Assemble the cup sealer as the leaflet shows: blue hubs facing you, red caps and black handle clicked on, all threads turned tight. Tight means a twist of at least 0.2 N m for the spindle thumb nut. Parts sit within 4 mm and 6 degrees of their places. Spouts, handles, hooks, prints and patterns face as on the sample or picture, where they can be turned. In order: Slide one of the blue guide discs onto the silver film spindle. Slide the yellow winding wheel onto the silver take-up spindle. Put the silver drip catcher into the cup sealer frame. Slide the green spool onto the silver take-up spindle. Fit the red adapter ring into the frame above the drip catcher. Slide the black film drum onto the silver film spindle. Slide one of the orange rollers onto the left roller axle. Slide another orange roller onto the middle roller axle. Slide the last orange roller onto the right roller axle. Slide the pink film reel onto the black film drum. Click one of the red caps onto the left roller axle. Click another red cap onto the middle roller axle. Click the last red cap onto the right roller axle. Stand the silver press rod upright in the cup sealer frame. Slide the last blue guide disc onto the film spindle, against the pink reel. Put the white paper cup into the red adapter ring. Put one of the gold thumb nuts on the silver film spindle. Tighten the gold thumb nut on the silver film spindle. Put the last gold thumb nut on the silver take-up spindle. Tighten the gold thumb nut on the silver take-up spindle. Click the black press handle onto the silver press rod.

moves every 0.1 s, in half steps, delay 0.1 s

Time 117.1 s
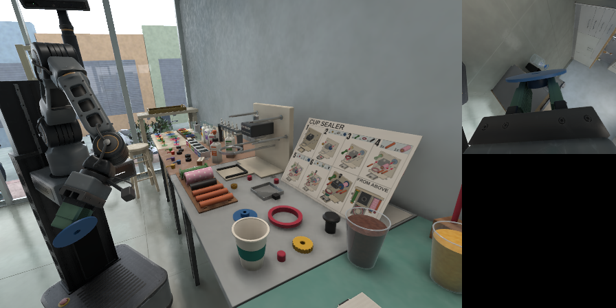C519 R402569343466567434510433427030e372478418

R502500501 B500500462
B500500471
B500500480
B500500490
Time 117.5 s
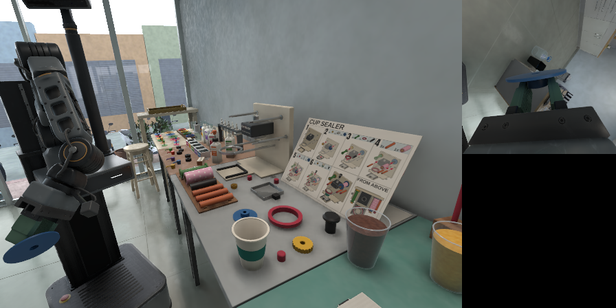C519 R391569336460567437503433426030e368478413

R501500502 B503500497
B510500501
R502500499 B520500501
B531500501
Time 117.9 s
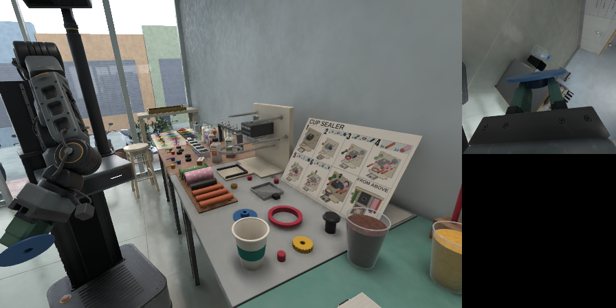C519 R393569333460567437503433426030e371478410

B541500501
B550500501
B556500501
B561500501
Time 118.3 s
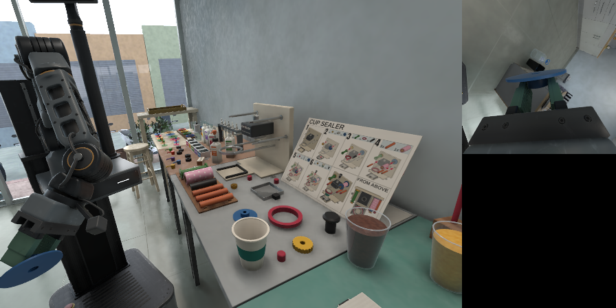C519 R409569318460567437503433426030e386478396

B565500501
B566500501
B566500500
B563500500
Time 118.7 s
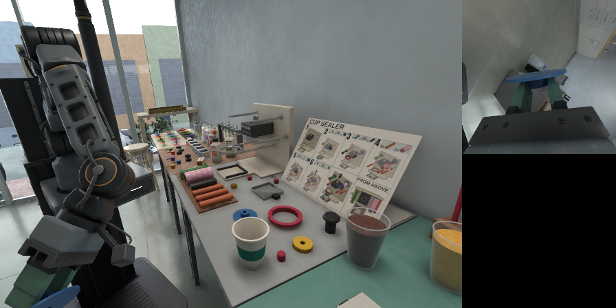C519 R431569299460567437503433426030e408478376

B559500501
B553500501
B546500501
B537500500
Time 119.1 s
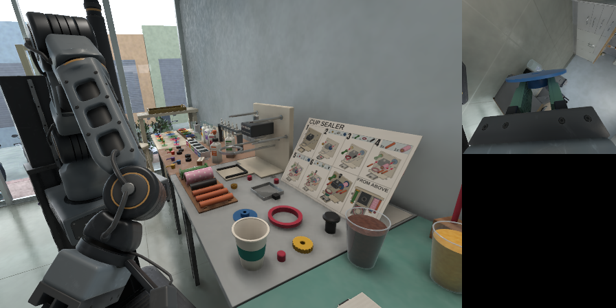C519 R449569283460567437503433426030e425478360

B527500500
B517500500
B506500501
B500500505
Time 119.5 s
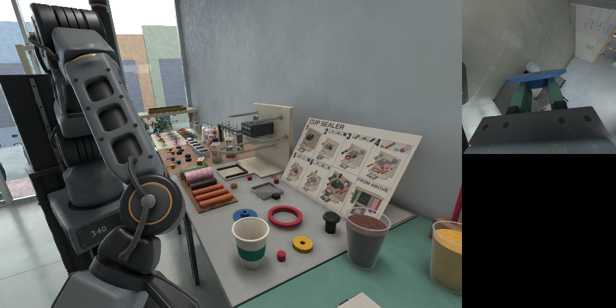C519 R455569277460567437503433426030e432478355

B499500512
B500500522
R502500501 B500500531
B500500539
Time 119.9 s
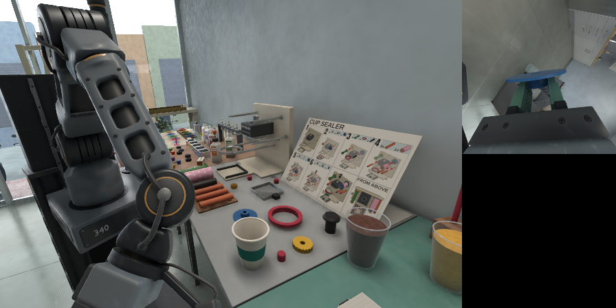C519 R462569282464567435508433426030e434478358

B500500545
R502500501 B500500552
B500500558
B500500564
